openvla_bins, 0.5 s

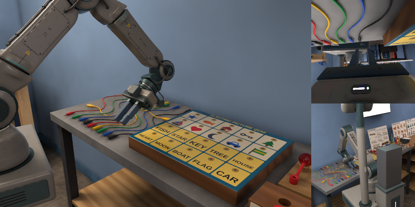R -109 51 858, -59 74 -32, 69 25 -69, 24. Base. Camera 1222, 0 -94 -34

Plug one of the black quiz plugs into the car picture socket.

126 133 132 126 126 131 56 128 128 128
